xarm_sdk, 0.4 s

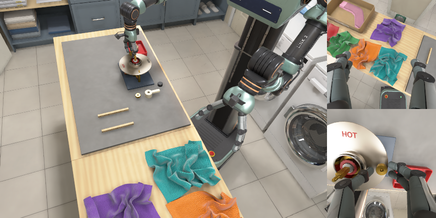R 385 -459 115, 0 0 -100, -24 -97 0, 31, tips 0 -25 145, 12 22 146, -12 23 147. L 603 238 349, 58 0 -82, 0 -100 0, 126, tips 0 75 145, 12 -74 147, -12 -74 147. Base. Camera 1025 380 933, -47 -41 -78, -72 69 7
right.set_servo_cartesian([385.5, -458.8, 115.2, -179.9, -0.1, -13.7])
right.set_gripper_position(207)
right.move_thumb(0.0, -25.5, 145.0)
right.move_index(11.5, 22.0, 146.4)
right.move_middle(-11.5, 22.7, 146.7)
left.set_servo_cartesian([603.2, 238.3, 348.9, -179.9, -35.4, 0.0])
left.set_gripper_position(850)
left.move_thumb(0.0, 75.1, 145.4)
left.move_index(11.5, -74.1, 146.5)
left.move_middle(-11.5, -74.1, 146.5)
base.move(0.0, 0.0, 0.0)

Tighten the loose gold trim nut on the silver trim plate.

right.set_servo_cartesian([385.0, -458.6, 115.6, -180.3, -0.3, 37.4])
right.move_thumb(0.0, -24.2, 145.5)
right.move_index(11.5, 23.2, 146.4)
right.move_middle(-11.5, 24.2, 146.7)
left.set_servo_cartesian([602.9, 238.3, 349.0, -179.8, -35.4, -0.1])
base.move(0.0, 0.1, 0.0)
